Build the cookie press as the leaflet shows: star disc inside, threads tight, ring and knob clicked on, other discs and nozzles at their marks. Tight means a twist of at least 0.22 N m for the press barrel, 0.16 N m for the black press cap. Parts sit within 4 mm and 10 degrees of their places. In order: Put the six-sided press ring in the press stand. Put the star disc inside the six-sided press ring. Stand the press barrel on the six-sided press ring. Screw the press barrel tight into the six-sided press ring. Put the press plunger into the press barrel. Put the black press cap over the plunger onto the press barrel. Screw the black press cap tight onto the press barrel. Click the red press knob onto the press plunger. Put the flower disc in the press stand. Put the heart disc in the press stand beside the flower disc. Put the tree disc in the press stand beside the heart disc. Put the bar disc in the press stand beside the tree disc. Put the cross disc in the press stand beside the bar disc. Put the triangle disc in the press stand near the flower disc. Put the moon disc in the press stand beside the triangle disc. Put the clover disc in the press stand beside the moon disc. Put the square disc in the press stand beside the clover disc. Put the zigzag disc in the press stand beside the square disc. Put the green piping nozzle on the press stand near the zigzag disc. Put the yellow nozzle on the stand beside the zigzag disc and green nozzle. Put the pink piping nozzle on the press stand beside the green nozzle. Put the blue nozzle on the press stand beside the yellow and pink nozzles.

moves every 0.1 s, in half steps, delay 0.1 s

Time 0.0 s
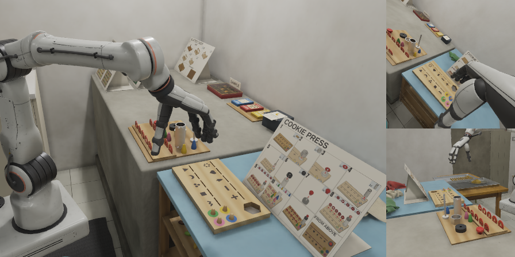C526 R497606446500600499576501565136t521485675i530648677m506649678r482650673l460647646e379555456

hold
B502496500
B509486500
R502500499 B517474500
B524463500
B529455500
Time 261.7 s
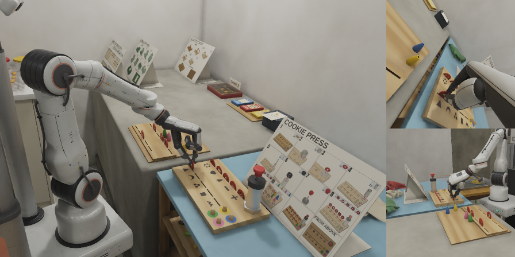C526 R508659509526591467593486534000t522557676i524576678m509564589r486561579l469559572e416555435

hold
R500508500
R500518500
R500518500
R499514498
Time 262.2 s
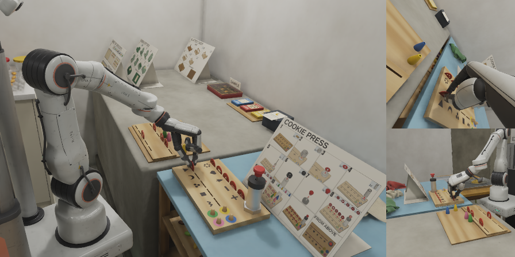C526 R508662509525591467593486534000t522557676i524576678m509564589r486561579l469559572e417555437

hold
R502502499
hold
hold
Rt502507498i501493498
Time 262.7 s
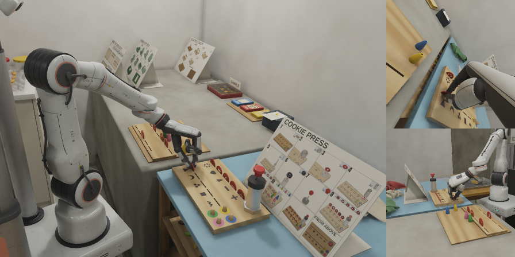C526 R508663509525591467593486534000t522557676i524576678m509564589r486561579l469559572e417555437

Rt500502499i500498499
R499500498t500499500i500501500
Rt500499500i500501500
Rt500498500i500502500
Rt501497500i500502500
Rt500493500i499506499m500499502r500499502l500499502
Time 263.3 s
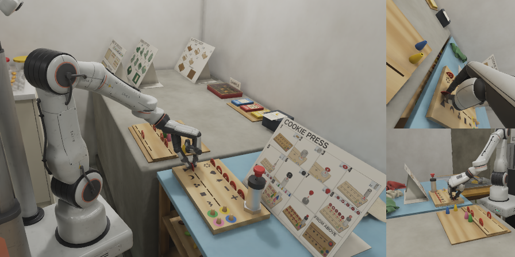C526 R508663509526591467593486534000t521555676i523578678m509564589r486561579l469559572e417555437

Rt500490500i498508499m500501505r500496504l501497504
Rt500489500i499507500m500500507r500498508l501497508
Rm500498511r500499506l501499505
Rt501494501r500500504l500500503
Rm499500503r500500503l500500502
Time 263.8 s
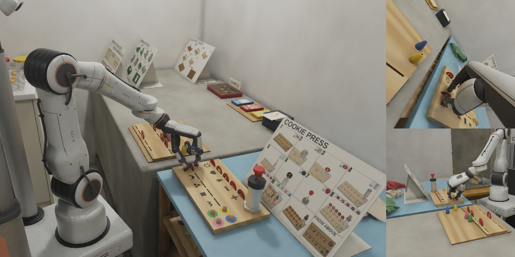C526 R508663509526591467593486534008t521545675i522587678m509562600r486558587l469556580e417555437

Rm499500503r500500503l500500502
Rt502497502r500500503l501500502
Rm500500503r500500503l501500502
Rm500500502r500500503l501500502
R499500498t502498501l500500502
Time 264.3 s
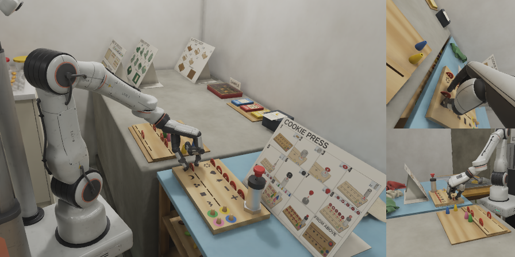C526 R508663509525591467593486534008t521545677i523587678m509562605r486558592l470556583e417555437

R499492498
R500484500
R499470503t500502500
R495462509503500501500t499503499
R487466524506500504500t499503499
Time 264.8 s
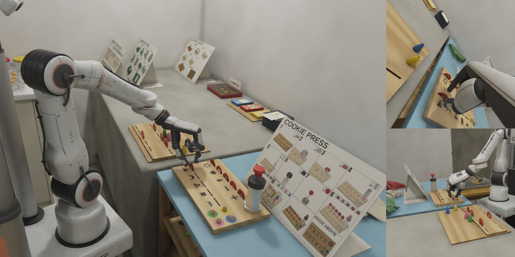C526 R507657510525591468593486534008t522545677i523587678m509562605r486558593l469556584e415555434

R476474539511500506500
R466486560518500510500
R456494577523498512500
R454500582524498513500
R452498583526500514500
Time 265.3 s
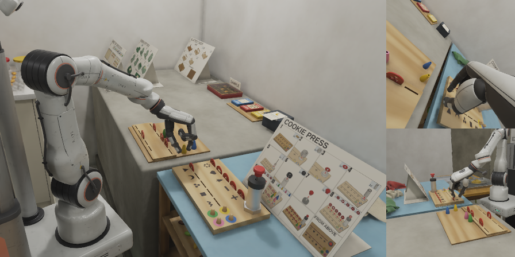C526 R497654528518597483594488532006t522547677i523587678m509562605r486558593l469556584e417555436

R450498584529500515500
R450500584529498515500
R451500586528498514500
R453500585528498514500
R455498580526498514500
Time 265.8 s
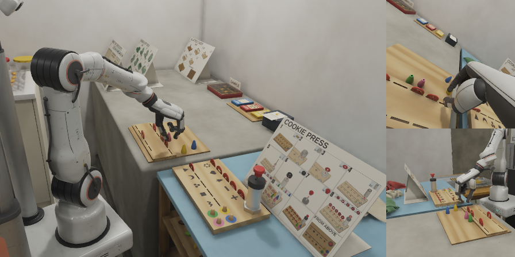C526 R483654553506600508595492530006t521547677i523587678m509562605r486558593l469556584e420555441

R457502570524498513500
R470508551519500509500
R483516530513500505500
R494512511
hold
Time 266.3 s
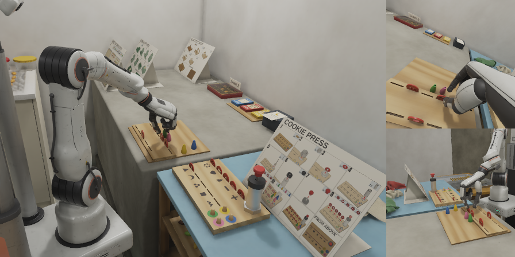C526 R475657566499598521595495530006t521547677i523587678m509562605r486558593l469556584e421555446

R501500497
R501500497501500502500
hold
hold
R499514498t500502500i500498500
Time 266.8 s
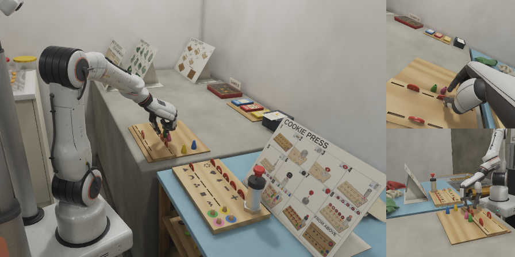C526 R475657566498598521595496530006t521547677i523587678m509562605r486558593l469556584e421555446

R497528497500498500500t500505500i500496500
R497528497i500495500
R499518498t500504500i500495500
Rt499504500i500495500
Rt500504500i501495500
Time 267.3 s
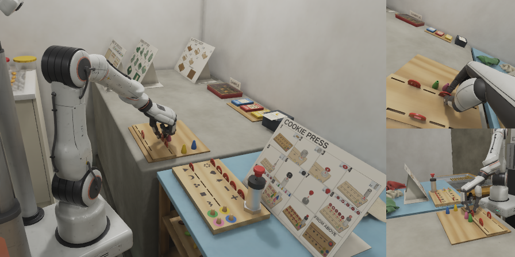C526 R474663566498598521595496531000t521552677i523580678m509562605r486558593l469556584e422555448

R501498497t500504500i501495500
Rt500504500i501495500
R501498497t500500499i500499500
R501494497t500504498i500496498m500500499
R501486497t501508497i501492497m500500496r500500496l501500497
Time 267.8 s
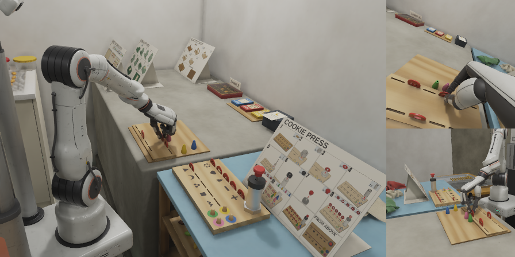C526 R475662566498598521595496531000t521555676i523576678m509562605r486558593l469556584e422555448

R500474500t501510497i501491496m500500495l501501496
R500466500m500500495r500500496
R499464498m500500496r500500496l501501496
R501478497m500500496r500500496
Rm500500496r500501496l501501497
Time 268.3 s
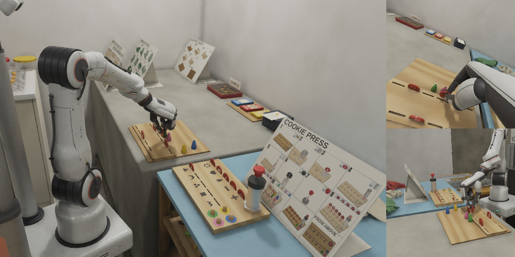C526 R475655566498598521595495531000t521556676i523576678m509562598r486558587l470557578e421555445

Rm500500496r500501496l500501497
Rm500500496r500501496l500501497
Rm500500496r499501496l500501497
Rm500500496r499501497l500501497
R500496496
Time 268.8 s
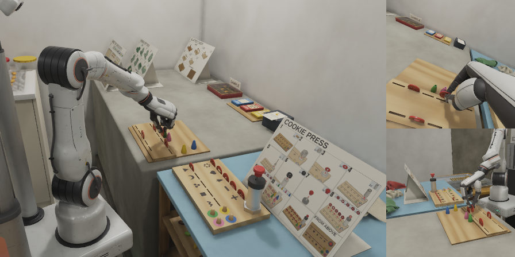C526 R475655566498598521595496531000t521556676i523576678m509563592r486559581l469559573e421555445

R504482489m500501497r500502498
R512466479
R526454455
R537454431
R546470413
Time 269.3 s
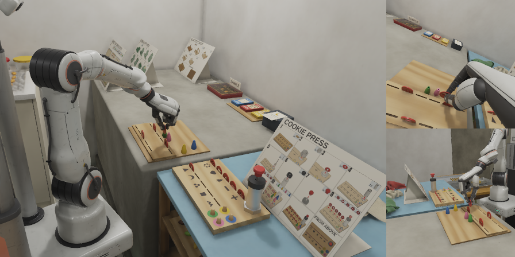C526 R480646557498598521595495531000t521556676i523576678m509564589r486561580l469559572e418555435

R551488404
R553498404
R551498404499502498500
R552500402
R554500401
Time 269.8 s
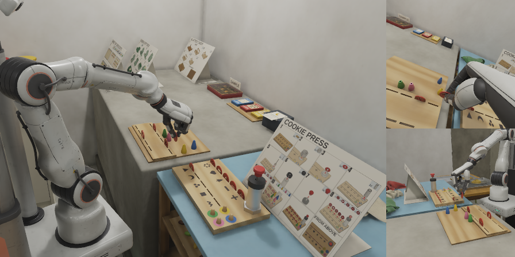C526 R494645531498598522595495531000t521556676i523576678m509564589r486561580l469559572e404559422

R555500403
R553500404
R553508404
R552516406498502496500
R545536416
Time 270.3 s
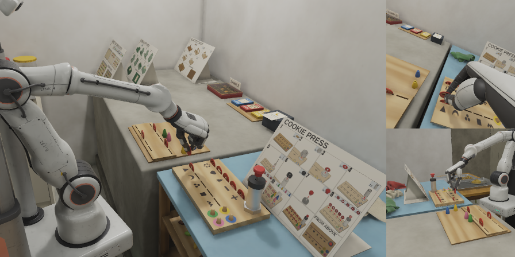C526 R508647505498597523595495530000t521556676i523576678m509564589r486561580l469559572e392561428

R539550427
R525550454
R513540475
R504524489
hold
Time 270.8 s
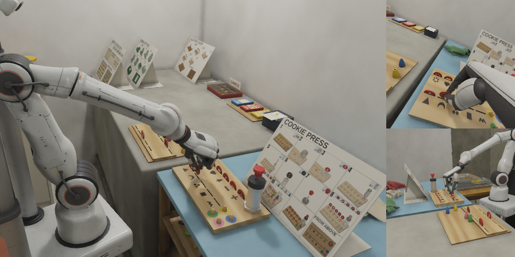C526 R514657494499598522595495530000t521556676i523576678m509564589r486561580l469559572e394559435

hold
hold
hold
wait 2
R500500500
hold
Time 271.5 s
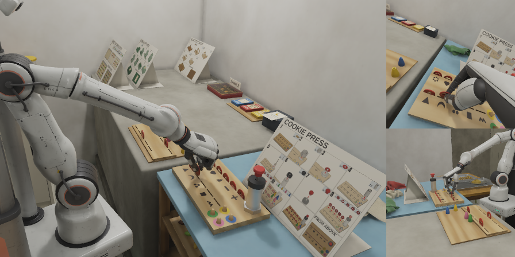C526 R514657494499598521595494529000t521556676i523576678m509564589r486561580l469559572e394559434

hold
R501504502
R501508502499498498500
R500510500
R500508500500500500500
R500506500
R500504500
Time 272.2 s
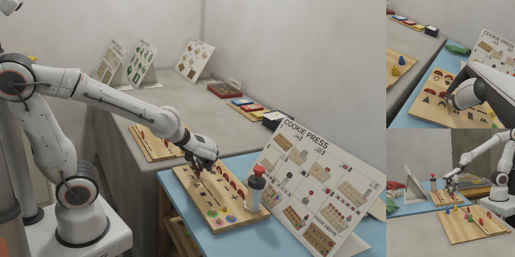C526 R515659494499598521595494530000t521556676i523576678m509564589r486561580l469559572e395559435

hold
hold
hold
R499508498
R499516498
R502518499
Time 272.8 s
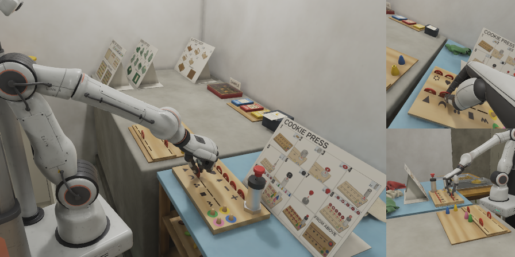C526 R514661494499598521595494530000t521556676i523576678m509564589r486561580l469559572e396559435

R503514501
R500508500
hold
hold
hold
